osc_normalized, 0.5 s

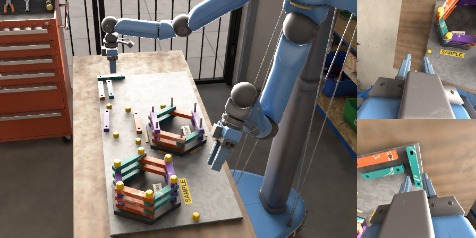R 670 -357 949, 0 0 -100, 0 -100 0, 32. L 425 516 1132, 41 36 -84, 1 -92 -39, 32. Base. Camera 743 1385 2020, -18 -76 -62, -98 19 4

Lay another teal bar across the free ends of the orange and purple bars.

[0.005, 0.000, -0.228, 0.000, 0.000, 0.000, 0.32, 0.000, 0.000, 0.000, 0.000, 0.000, 0.000, 0.32, 0.000, 0.000, 0.000]
